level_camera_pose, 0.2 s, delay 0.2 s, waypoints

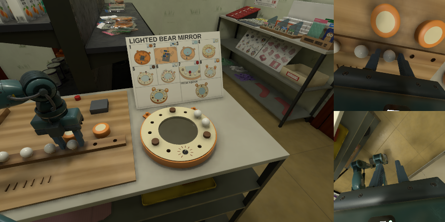R 386 291 95, 0 100 0, 93 0 -36, 30. L -301 405 335, 1 100 0, 98 -1 20, 44. Base. Head 17 39. Camera 448, 0 63 78, 100 0 0
R597573274500600500593500464030 L425601334501600500598499520044 B500500500 E500500

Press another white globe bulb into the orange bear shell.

R597573274501600501594500465030 L425601334501600499598499521001 E496500
